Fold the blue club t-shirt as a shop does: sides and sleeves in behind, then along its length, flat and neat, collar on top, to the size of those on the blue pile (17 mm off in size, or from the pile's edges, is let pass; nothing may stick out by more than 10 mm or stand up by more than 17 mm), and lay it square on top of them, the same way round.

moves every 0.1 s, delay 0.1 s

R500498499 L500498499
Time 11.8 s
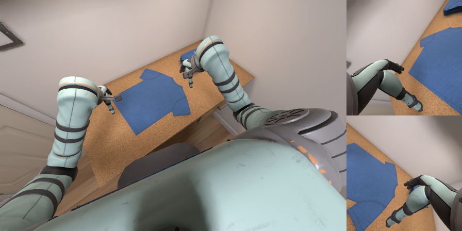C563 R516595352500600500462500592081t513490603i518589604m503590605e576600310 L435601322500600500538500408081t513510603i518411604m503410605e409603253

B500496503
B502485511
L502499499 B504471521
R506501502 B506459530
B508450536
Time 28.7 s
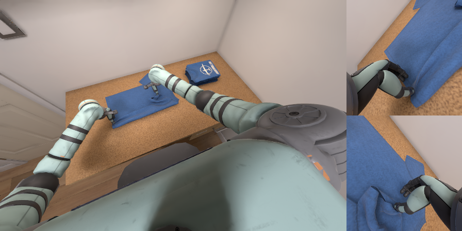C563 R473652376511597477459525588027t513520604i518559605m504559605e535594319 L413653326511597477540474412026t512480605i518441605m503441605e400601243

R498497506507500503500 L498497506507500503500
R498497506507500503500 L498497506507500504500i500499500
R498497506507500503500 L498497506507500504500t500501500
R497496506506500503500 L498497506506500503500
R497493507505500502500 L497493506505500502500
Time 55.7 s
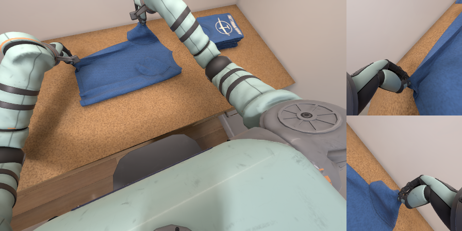C572 R476585381493599515452483586000t515537602i519548605m504540602e547580323 L405602340494599514541516410000t515462602i519451605m506456604e394586246

R508491481504503502500i497473486 L502496495504500502500
R507493484503502501500m500494497 L502497496504500502500
R506496487502501501500i497473485 L502498496503500501500
R504497490501501501500i497472485 L501499497502500501500
R503498494501501500500 L501498498
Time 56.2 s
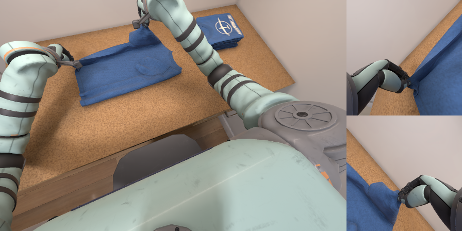C572 R479582373490597522456476586000t515538603i518548606m504539602e551585320 L406601338491597521541523411000t515462602i519451605m506456604e393587243

R502499497
Rt503532479m500494496
hold
hold
Ri497472484
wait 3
R500499500 L501499499
R500500500e503495500 L501500499e501497499
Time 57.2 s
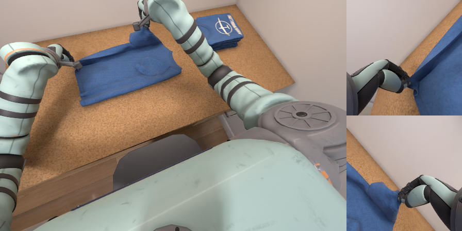C572 R480582372491597523456476587000t515538603i518548606m504539602e552586319 L406600338490597521540523412000t515462602i519451605m506456604e393588242

Re505492498 Le502493497
Re504490495 Le503490496
R501500498e504489493 Le504488495
Re505486492 L501500499e505486494
Re506484491 Le506484494
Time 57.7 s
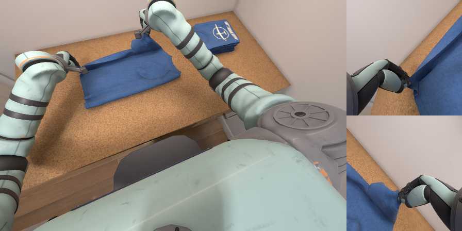C571 R478588375491597523456476586000t515538603i518548606m504539602e552588320 L405606341490597521541523412000t515462602i519451605m506456604e393590243

Re505482490 Le507483494
Re505481490 Le508482494
Re504480490 Le507481495
Re504481491 Le507481496
Re503481492 Le508482496
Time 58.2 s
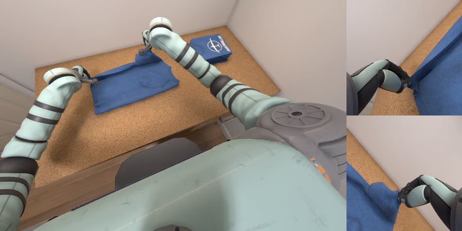C568 R475601381491597523456476586000t515538603i518548606m504539602e553591321 L402619346490597521541523412000t515462602i519451605m506456604e394593246

Re502481492 Le508482497
Re501481492 Le507481498
R501498499e500482493 Le507482498
Re500484494 L501498498e507485499
R500498499e499487496 Le505488500
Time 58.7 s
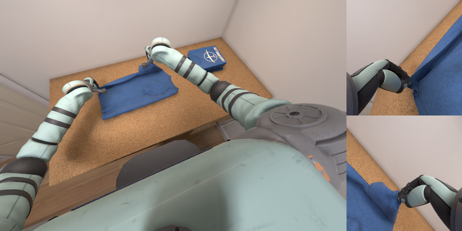C566 R473612386491597523456476586000t515538603i518548606m504539602e552592322 L400631351490597521541523412000t515462602i519451605m506456604e396594249

R500498499e499490497 Le504491501
Re499493498 L501498500
R500497499 L501497500
hold
hold
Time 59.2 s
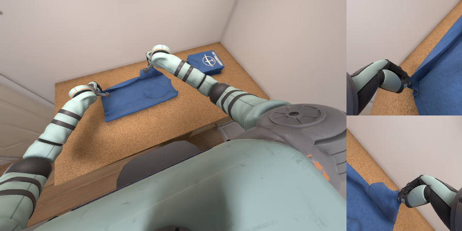C565 R472617387491597522456476586000t515538603i518548606m504539602e551592321 L399636353490597521541523412000t515462602i519451605m506456604e398594250

R501497499
hold
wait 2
R502496498501501501500 L501497498501501501500
R503495496 L501496498502501501500
R504496492502501501500 L501497497503500501500
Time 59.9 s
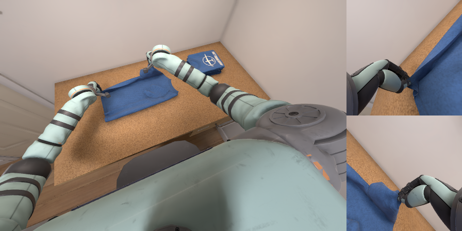C565 R473616387490597523456475586000t515538603i518548606m504539602e552592321 L399635352490597522540524412000t515462602i519451605m506456604e397594249

R505497489503501502500 L501497496503500501500
R506499486503502502500 L502498496503500501500
R507501484503502502500 L503498496504500502500
R509504481504503502500 L503499495505500502500
R510507479505503502500 L503500494505500502500
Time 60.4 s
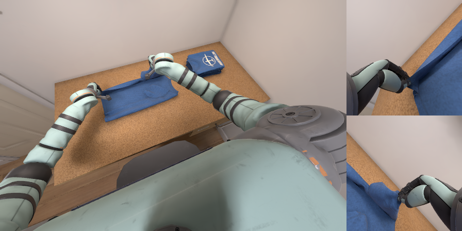C565 R476616380488595529460469586000t515538603i518548606m504539602e556597317 L400635351487595528540531414000t515462602i519451605m506456604e398596246

R509510479505503502500 L503500494505500503500
R509512479504503502500e512512482 L503501494505500503500
R510516478504503502500e513512481 L502502494505500502500
R510519479505503502500 L502503494504500502500
R508521480504503502500 L503504494504500502500
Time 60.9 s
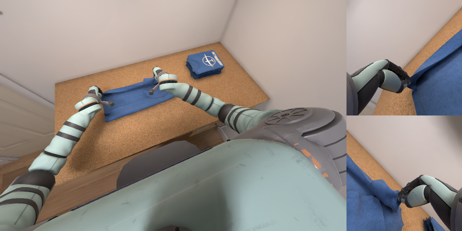C565 R481624369486591538467460585000t515538603i518548606m504539602e563605306 L401636349483591537538541417000t515462602i519451606m506456604e399600241

R507521482504503502500 L503504495504500502500
R506520486503502502500 L502503496504500502500
R505519489502501501500 L502503497503500501500
R504515492 L501502498
R503510495501501500500 L501501498501500500500
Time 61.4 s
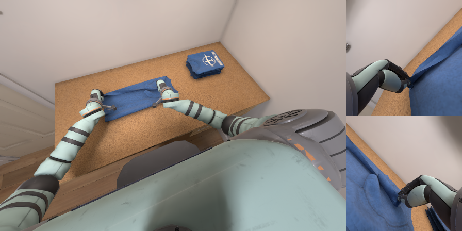C565 R484636362485589544471454584000t515538603i518548606m504539602e567611295 L402639347480588542537547420000t515462602i519451606m506456604e401603238

R501504498 L500500499
L500499499
hold
hold
R501499499 L501498498498500500500
R501499498498499500500m500494497e502497505 L502498496496500499500
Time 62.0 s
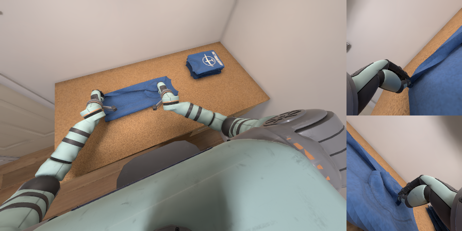C565 R484638361485588544472453584000t515538603i518548606m504539602e567612293 L402639347481588543537547420000t515462602i519451606m506456604e402603237

R501499498496499499500t501524487i498478489m500497499 L502498496495500498500t501478488i498521490m498507496
R502498498494500498500t499507497i499490496m499504502 L502498497494500497500t499495498i498509497m498501499
R502498497494500498500t498491501i500502499m499512503 L501498498493500497500t498509502i500499499m498494501
R501498497494500498500t497493501i500499499m499509503 L501498498493499497500i501500500
R501498498493500498500t497486502i499505499m500513503 L501498497493499497500t498514502i501494500m499489502
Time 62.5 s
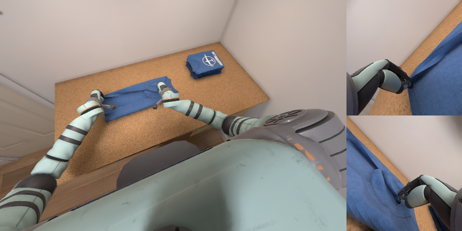C565 R485638360487592536470462587000t514535603i518548605m503546604e567611295 L403640345485593532539536415002t514466603i518451605m504453604e400602239

R501498497493500498500t499494501i500503500m500504501 L501498497494500497500t499507501i500497500m499495501
R502498497494500498500t500492500i500507500m500507500 L501498497494500497500t500507500i500494500m500494500
R502498497494500498500t500498500i500502500m500501499 L502498497493500497500t500502500i500498500m500499500e495493507
R501498497494500498500t500494500i500507500m500506500 L502498498493500497500t500506500i500494500m500495500
R501498497494500498500t500498500i500503500m500502500 L502499497494500497500t500502500i500497500m500498500
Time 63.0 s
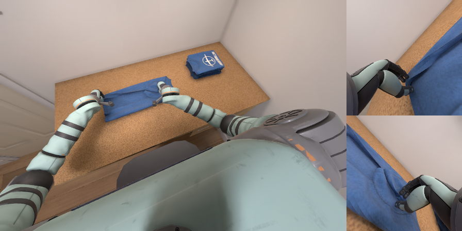C565 R486638358491597524469474591018t513524604i518554605m503554605e565611296 L403640343490597520541522412020t513477604i518445605m503444605e398599242

R502498496495500498500t500495500i500505500m500505500 L502498495495500498500t500504500i500496500m500496500
R503497495496499498500t500498500i500502500m500502500 L503498493496500498500t500502500m500498500
R503497494497499499500t500497500i500503500m500503500 L504498493497500498500t500502500m500498500
R503497494497499499500 L504498493497500499500i500499500
R503497495496499499500 L504499492496500499500t500501500
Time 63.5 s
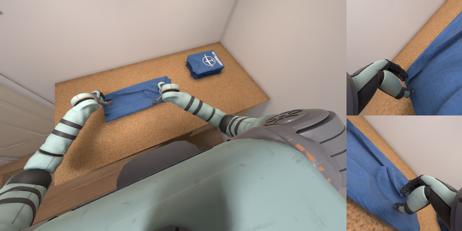C565 R487638356494599516467483593028t512520604i518560605m503560605e564611296 L405640340494599512542513410028t512481604i518440605m503440605e397598242

R503497495496499499500t500499500 L504499493497500498500m500499500
R503497494497499498500 L504498493497500498500
R503497494497499498500t500499500m500501500 L504498493497500499500t500501500i500499500
R503498494497499499500 L504499493497500499500
R503497495497499499500 L504498492497500498500
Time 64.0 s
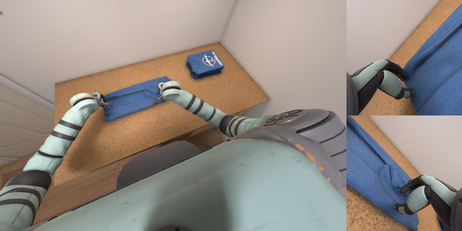C565 R488637353496600509464490593030t512518604i518561605m503561605e564611296 L407640337497600506542507410030t512482604i518439605m503439605e397599241

R502492496497499499500 L504493492497500499500
R502487496498498499500e499498505 L503489492
R502486497498498499500e499497506 L503487492499500499500
R502486497498498499500 L503486492499500499500
R501485497498498499500 L503486492
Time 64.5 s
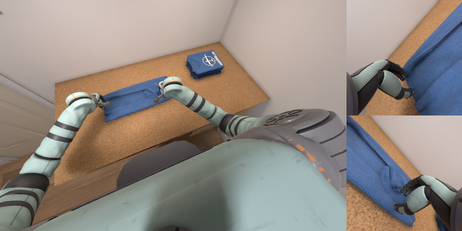C565 R489632351498600504462495592030t512518604i518561605m503561605e564611297 L409636332499600502542502409031t512482604i518439605m503439605e396599240

R501485497498498499500 L503487492499500500500
R502486497498498499500 L503487493
R502487498498498499500 L503487493499500500500
R501488498 L503488494
R500489499 L502489496e496496501
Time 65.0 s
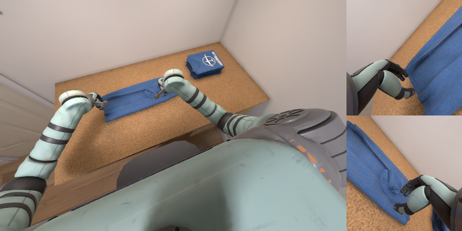C565 R490625349500600500458499591030t512518604i518561605m503561605e562610298 L410629329499600501542501409031t512482604i518439605m503439605e395598238

R500490499 L502490496
R500491499 L502491496
R501494499 L502494498
L501497499
hold
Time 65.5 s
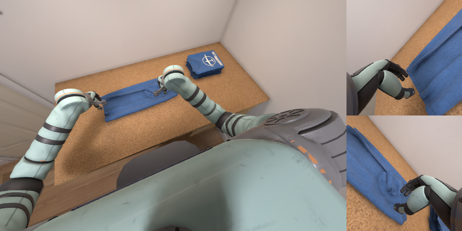C565 R490622349500600500458499591030t512518604i518561605m503561605e560610299 L411626327499600500542501409031t512482604i518439605m503439605e394597238

hold
R499498502 L500498502499500499500
R498498506499502500500t501501500 L499497505
R496498511499504500500t501505500i500497500m500498500 L497496510499500499500t501495499i499503499m500502499
R494497515499505500500t500502500i500498500 L495496514498500499500t500498500i500502500m500503500
R492497520498507500500t500505499i500497499m500498499 L494496518496500499500t501494499i500504499m500502499
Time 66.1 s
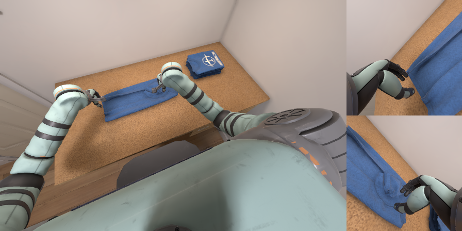C565 R488621353500600499462501592027t513520604i518559605m503560605e558609301 L410625331501600498542498409027t513480604i518440605m503440605e394596241

R491497523497509500500t501513497i499492498m500495499e481490516 L494497522496500498500t501485496i500510498m500505499
R491499525497511500500t500501500i500499500m500499500 L494498524496500498500t500499500i500503500m500502500
R490501525497511500500t501507498i500495499m500497499 L493499523495500498500t500496499i500502500m500502500
R491503523497511499500t499495502i500502502m500499501 L493501520495500498500t499506502i500497501m500500501
R492505520497512499500t500503500i500499500m500499500 L494504518495500498500t500500501i500501500m500501500
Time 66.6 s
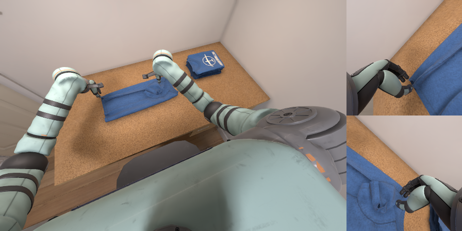C565 R483622366500600492480508598014t513528603i518554604m503556604e547604308 L406625343505599489542488410015t513473603i518446604m503444605e397591253

R493508517498512500500t501514495i500491497m500495498e488487514 L496506516495500497500t501488497i499509498m500505499
R495510516498511500500t500500501i500498500m500496500e493485516 L497508514496500497500t500498501i500502501m500504500
R497512513497511500500t500502500i500498500m500499500e491487512 L497510511496500498500t500500501i500501501m500504500
R497514510497511500500t499493503i500504502m500501502e490489510 L497511508495500498500t500501500i500499500m500501500
R497514507497511500500t500499500i500501500m500500501e490491508 L499512506495500498500t502485494i500510496m500505498
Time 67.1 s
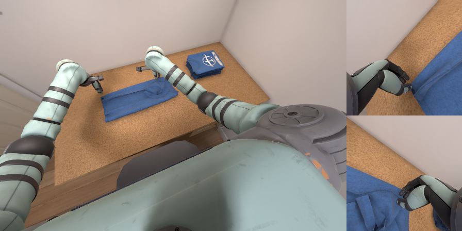C565 R479629375499599486502514599008t513531603i518551604m503553604e540598314 L403630351510597479541477412009t513471604i518449605m503448605e401586264

R498514505498510500500t501509497i500495498m500496499e492492506 L499513503496500499500t500499501i500503501m500504501
R500513502498508500500t500499501i500500501m500499500e494494504 L500511501497500499500t500498500i500501500m500501500
R501510501499506500500t500505498i500497499m500498499 L501509500498500499500t499507503i500496502m500499501
R501507499499504500500t499494502i500502501m500499501 L501506499499500499500t500501501i500501500m500501500
R500504499t500501500i500499500m500499500 L501503499499500500500t501491497i500508498m500504499
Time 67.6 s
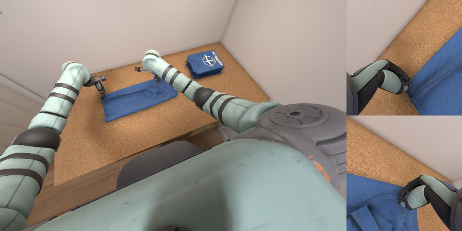C565 R478636377497598482517518597004t513534603i518549604m503551605e536594316 L403637352513595472540469414004t513468604i518451605m503451605e406584270

R500505499500501500500t501510497i500494498m500497499 L501504498t500498500i500502500m500501500
R501506499t500499500i500501500m500499500 L501506497500500500500t499503501i500498501
R501506499t499494501i500502501 L501506496m500499501
R501505499t499492502m500501501 L502504497
R501502499 L502501498
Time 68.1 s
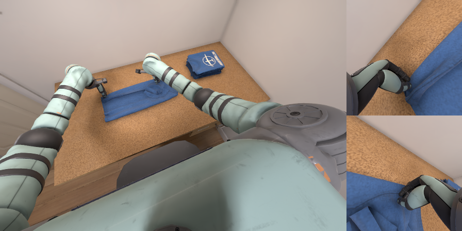C565 R478640378496598482519519596005t513532603i518550605m503550605e535594316 L403641351513595472540469414002t513468604i518453605m503452605e406584270

R501501499
hold
L500499499
hold
hold
R501499499499500500500 L501499499
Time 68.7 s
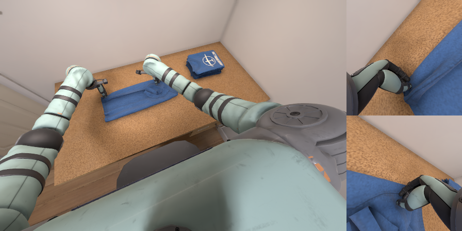C565 R478641378496598482519519596008t512529604i518550605m503550605e535594316 L403641352513595472540469414003t512468604i518453605m503453605e407585270

R500500499498500500500t500497500i500503500m500503500 L501500498501500500500t500503500i500497500m500497500
R500499498500500500500 L501500497504500502500i500496500
R500499496503500500500t500497500i500504500m500504500 L502500495508500504500t500503500i500495500
R500499495505500500500t500496501i500506501m501506501 L502499494509500504500t500504500i500492500m500495500
R500499495504500499500i500506501m501506501 L503499494509500504500i500492501
